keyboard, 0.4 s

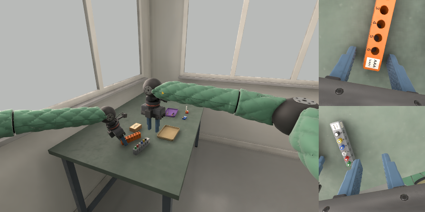R -30 384 637, 0 100 0, 86 0 -51, 34. L -212 523 724, 27 94 21, 63 0 -78, 52. Camera 541, 0 38 92, 100 0 0

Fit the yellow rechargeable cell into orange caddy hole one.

R> a1 L> x40
